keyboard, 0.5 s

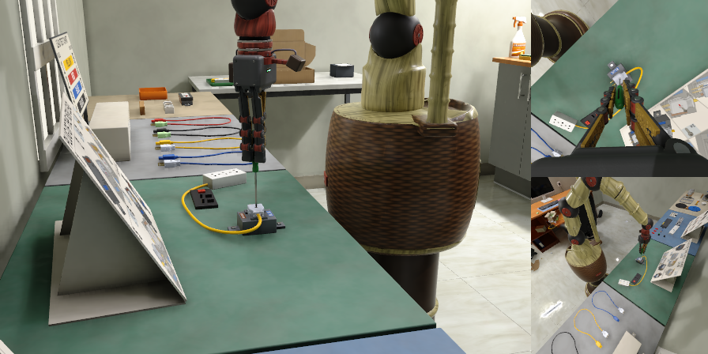R -19 259 1050, 0 100 0, -37 0 -93, 15. Base. Camera 419, 0 29 96, 100 1 0

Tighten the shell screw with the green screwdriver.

> a2 s1 e60 x8
